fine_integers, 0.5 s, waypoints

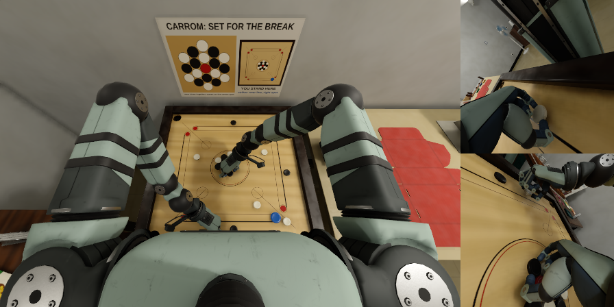R 381 2 -1, 0 0 -100, -50 87 0, 19, tips 14 18 90, 14 61 91, 6 37 55, -8 36 48. L 167 70 7, 0 0 -100, 50 87 1, 15, tips 14 -20 90, 14 -58 91, 6 -36 61, -8 -34 54. Base. Head 0 62. Camera 119 1 684, 47 0 -88, 0 -100 0
38069,227,-99,-8068,30351,1,1871,1380,1775,9013,1410,6076,9067,551,3737,5455,-812,3569,4821,16737,7013,679,8051,30340,91,1519,1409,-1955,9048,1410,-5846,9111,560,-3622,6074,-820,-3366,5402,0,0,0,-9,10824

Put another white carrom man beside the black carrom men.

34189,-2886,2319,-7980,30330,5,1990,1296,1628,9012,1374,6181,9167,552,3662,6194,-807,3383,5488,23754,6532,2473,8076,30373,-17,0,1433,-2325,8940,1506,-5487,9003,561,-3627,5511,-819,-3366,5059,27,10,0,-9,10821
